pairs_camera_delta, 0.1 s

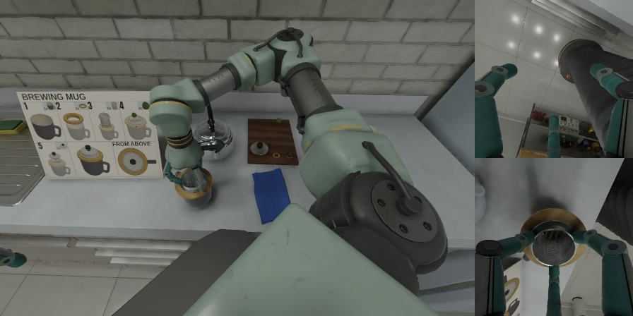R -132 58 554, 0 66 75, -33 71 -63, 62, tips 0 -39 146, 34 19 146, -33 20 146. L -383 195 255, 0 66 75, 64 -58 51, 117, tips 0 67 147, 57 -33 147, -57 -33 147. Base. Head -44 48. Camera 575, 0 -66 -75

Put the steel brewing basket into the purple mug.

R: position x=+0 y=+0 z=+0 grip=-7 thumb thumb_x=+0 thumb_y=+1 thumb_z=-1 index index_x=-2 index_y=-1 index_z=-1 middle middle_x=+2 middle_y=-1 middle_z=+0 | L: position x=+0 y=+0 z=+0 grip=+1 thumb thumb_x=+0 thumb_y=+0 thumb_z=+0 index index_x=+0 index_y=+0 index_z=+0 middle middle_x=+0 middle_y=+0 middle_z=+0 | base forward=+0 left=+0 turn_left=+0.0
